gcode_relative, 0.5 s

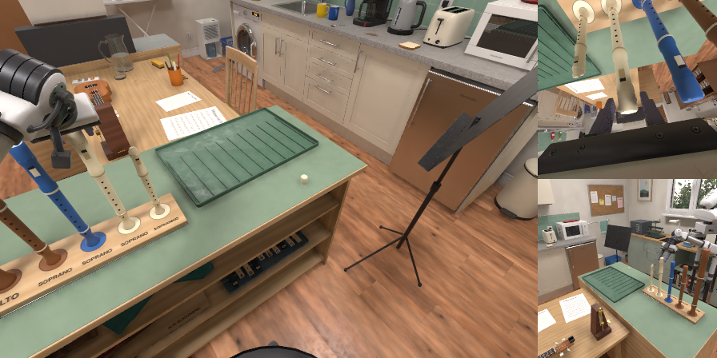R 695 429 338, 54 42 -73, -62 79 0, 43. Base. Camera 253 4 647, 72 3 -69, 5 -100 0

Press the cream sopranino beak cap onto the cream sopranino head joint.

G91 G1 X-11.4 Y-64.1 Z21.7 A0.0 B0.0 C0.0 S34.7
